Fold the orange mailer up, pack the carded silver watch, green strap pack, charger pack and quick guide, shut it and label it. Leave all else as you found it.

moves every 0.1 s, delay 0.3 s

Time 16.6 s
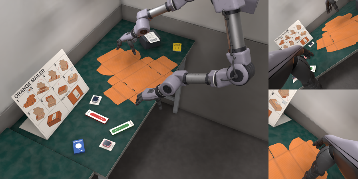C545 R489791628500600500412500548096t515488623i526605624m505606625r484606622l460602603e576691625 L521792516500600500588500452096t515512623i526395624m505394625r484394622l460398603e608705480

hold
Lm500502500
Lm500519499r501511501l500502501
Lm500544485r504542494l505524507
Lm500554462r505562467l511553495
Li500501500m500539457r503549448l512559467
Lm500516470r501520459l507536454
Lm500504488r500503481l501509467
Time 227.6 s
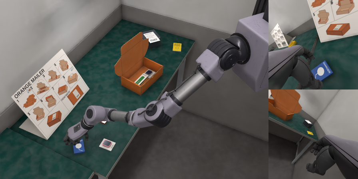C545 R658796608487598516437479575036t515521624i523572625m505572625r487573621l466573609e709763508 L428814476500600500598500521073t515497624i525409625m505409625r489460566l473462559e524736451

L498516500
L498530501500498500500
L500530502
L501522502
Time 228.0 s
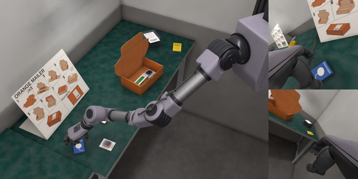C545 R658796608487598516437479575036t515521624i523572625m505572625r487573621l466573609e709763508 L428815476500600500598500522073t515497624i525409625m505409625r489460566l473462559e524738455

L500510500
hold
hold
Lt500498500i500502500m500502500
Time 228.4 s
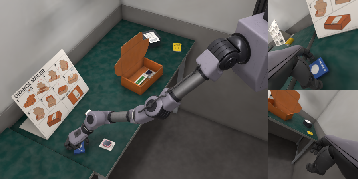C545 R658796608487598516437479575036t515521624i523572625m505572625r487573621l466573609e709763508 L428826476500600500597500523073t515497624i525409625m505409625r489460566l473462559e524742467

Lt500495500i499505500m500505500
Li499505500m500505500
Lt500495500i499505500m500505500
Lt500496500i499505500m500505500
Lt500496500i500505500m500505500
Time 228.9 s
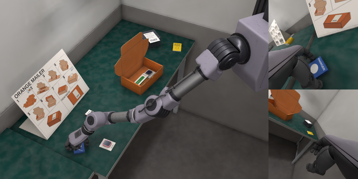C545 R658796608487598516437479575036t515521624i523572625m505572625r487573621l466573609e709763508 L428826476500600500597500523066t515494624i524413625m505413625r489460566l473462559e525742467

Lt500496500i500505500m500505500
Lt500496500i500505500m500505500
Lt500496500i500505500m500505500
Lt500497500i500501500m500501500
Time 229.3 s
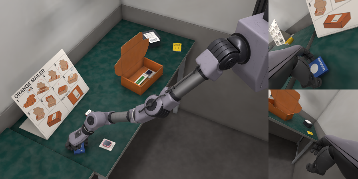C545 R658796608487598516437479575036t515521624i523572625m505572625r487573621l466573609e709763508 L428826476500600500597500523055t515489624i524419625m505419625r489460566l473462559e525742467

Lt501490499i500503500m500503499r500500499l500500499
Lt501483498i500506499m500506498r500500497l500500497
L500499500t501482498i499508499m500508498
L500489500t501482498i499510499m500510498r500500497l500500498
L499478499r500500497l500500498
L499466498l500500498
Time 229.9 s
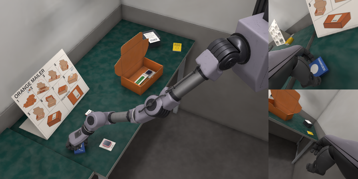C545 R658796608487598516437479575036t515521624i523572625m505572625r487573621l466573609e709763508 L428826476500600500597500523050t515486624i523421625m505421625r489460563l473462557e525742467

L500458500r500500497l500500498
L500454501
L500456500t502481497r500499497l500499498
L500470501
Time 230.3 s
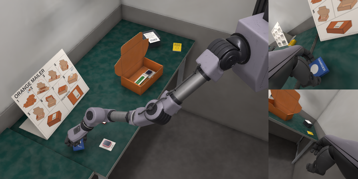C545 R658796608487598516437479575036t515521624i523572625m505572625r487573621l466573609e709762508 L428813476499600500597501523050t515487624i523422625m505422625r489460560l473462554e523735451

L501485501
L501496501r500499499l500499498
hold
L499499500
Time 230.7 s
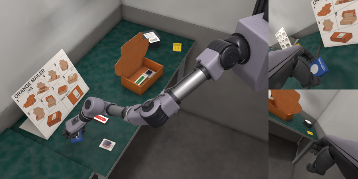C545 R658796608487598516437479575036t515521624i523572625m505572625r487573621l466573609e709763508 L428800476499600500597501523049t515486624i523422625m505422625r488459557l473461553e519722441

hold
hold
hold
L513500518500505500500
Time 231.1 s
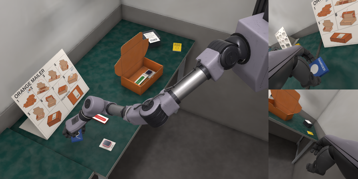C545 R658796608487598516437479575036t515521624i523572625m505572625r487573621l466573609e709763508 L428800476500600500597500523049t515486624i523422626m505422625r488458556l472461551e518722441

L527500537500509500500
L534500546500510500500
L534500546500510499500
L533500545500510499500
L533500546500510500500
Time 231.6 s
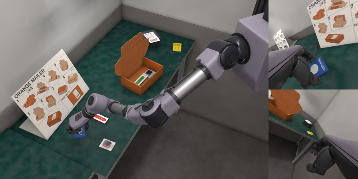C545 R658796608487598516437479575036t515521624i523572625m505572625r487573621l466573609e709763508 L435800486500600500599500515049t515486624i523422626m505422625r488458556l472461551e520723440

L534501546500510500500
L533501545501510499500
L533500546501510499500
L533500545500510500500
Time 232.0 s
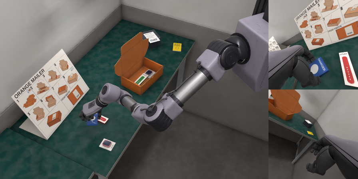C545 R658796608487598516437479575036t515521624i523572625m505572625r487573621l466573609e709763508 L449800505499600499600501501049t515486624i523422626m505422625r488458556l472461551e526733443

L533500546500510500500
L534501546500510500500
L533500546500510500500
L533500545500510499500
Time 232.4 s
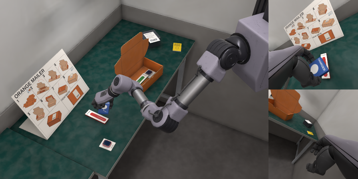C545 R658796608487598516437479575036t515521624i523572625m505572625r487573621l466573609e709763508 L464800524500600500599500486049t515486624i523422626m505422625r488458556l472461551e535747453

L533500545500510499500
L533501546500510500500
L533501545501510500500
L533500546501510500500
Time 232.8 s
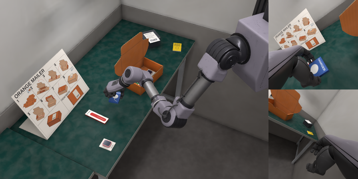C545 R658796608487598516437479575036t515521624i523572625m505572625r487573621l466573609e709763508 L478800543500600499596500472049t515486624i523422626m505422625r488458556l472461551e548759470

L533500545500510500500
L533500545500510500500
L533500545500510500500
L532500545501510500500
